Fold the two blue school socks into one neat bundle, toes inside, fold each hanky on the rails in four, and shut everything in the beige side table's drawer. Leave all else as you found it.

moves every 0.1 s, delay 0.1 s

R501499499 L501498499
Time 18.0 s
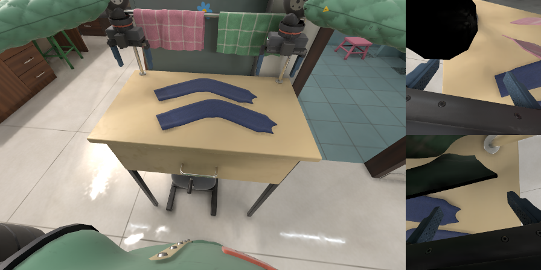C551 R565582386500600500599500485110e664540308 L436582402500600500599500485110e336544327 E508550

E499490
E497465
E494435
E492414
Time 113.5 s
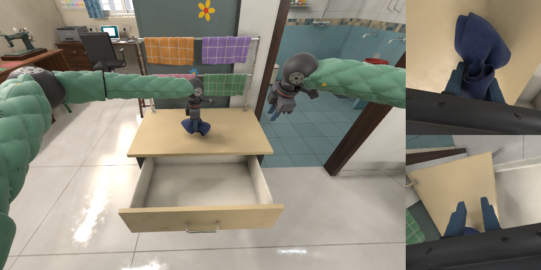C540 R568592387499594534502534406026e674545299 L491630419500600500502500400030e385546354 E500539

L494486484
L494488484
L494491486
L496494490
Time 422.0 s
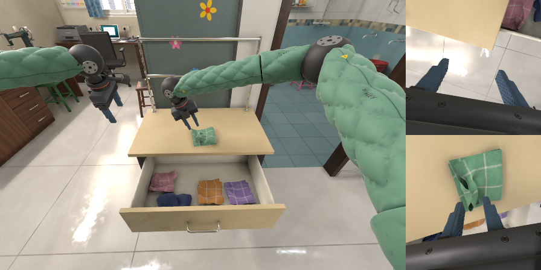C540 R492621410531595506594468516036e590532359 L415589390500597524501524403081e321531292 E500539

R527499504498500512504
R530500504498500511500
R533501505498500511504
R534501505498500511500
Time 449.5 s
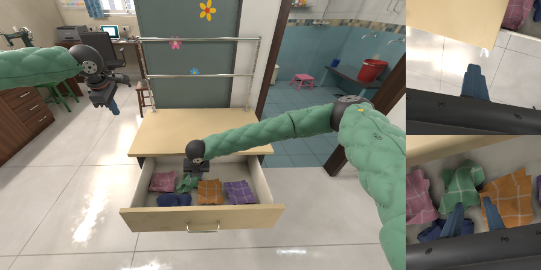C540 R492668371497598521600502502033e612570353 L414589391500597524502524403000e321530292 E500539

R500522504
R500521503
R501517502
R501512501
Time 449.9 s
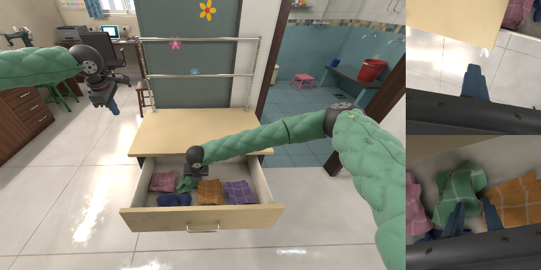C540 R492677373497598521600503502030e610576353 L414590391500597524502524403000e321530292 E500539

R501505500
hold
hold
R501498499501500500493
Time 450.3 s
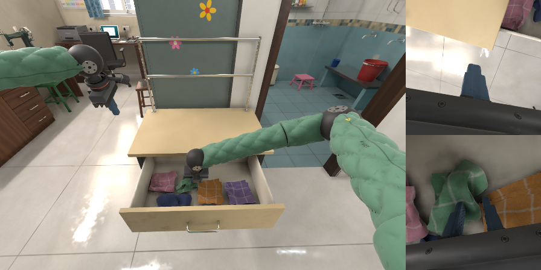C540 R492680373497598521600503502030e610577353 L414590391500597524502524403000e321530292 E500539

hold
hold
R500499500
R501499500500500500492
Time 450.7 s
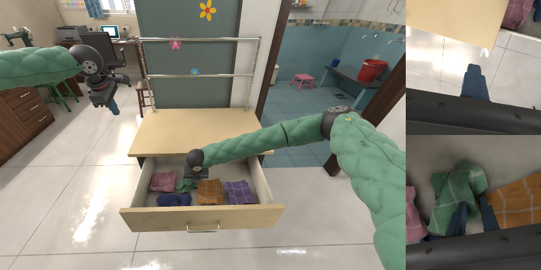C540 R492680373497598522600502502023e610577353 L414590391500597524502524403000e321530292 E500539

hold
R502498499500500500492
R502498499
R502499499500500500495
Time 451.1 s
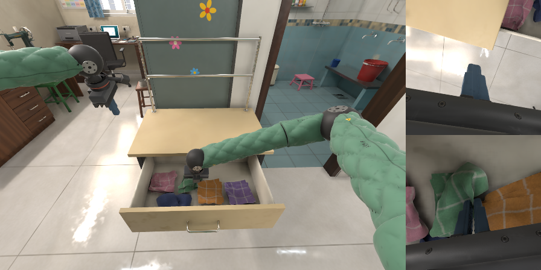C540 R493679373497598522600502502005e610577353 L414590391500597524502524403000e321530292 E500539

R502499499
R502499499
R503498499
hold
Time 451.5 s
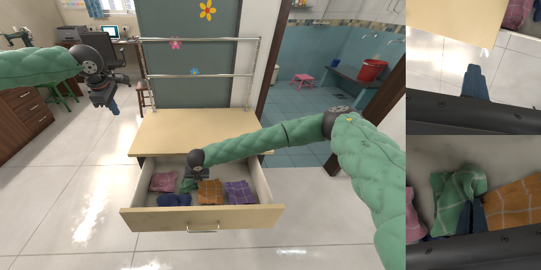C540 R493680373497598521600502502002e611577352 L414590391500597524502524403000e321530292 E500539

R502499500
hold
R501499499
R501498499
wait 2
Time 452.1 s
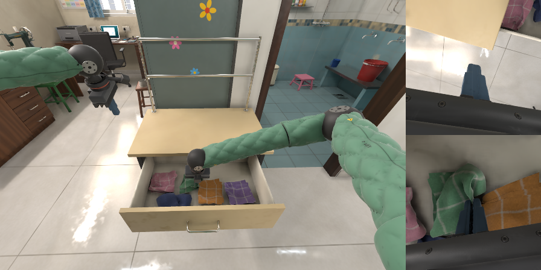C540 R494680373497598521600502502002e611576352 L414590391500597524502524403000e321530292 E500539

R500496499
R498492498
R496486497499500501500
R495483497e496491503
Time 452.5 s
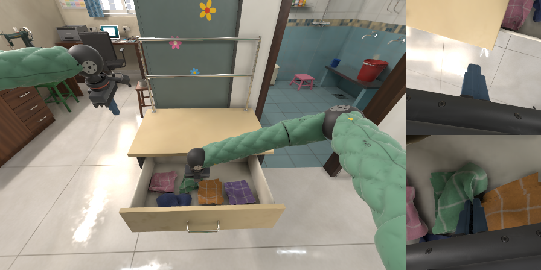C540 R493677373497598521600503502002e611575353 L414590391500597524502524403000e321530292 E500539

R495480497
R493478496499500500500
R492477495498500500500
R490477494497500499500
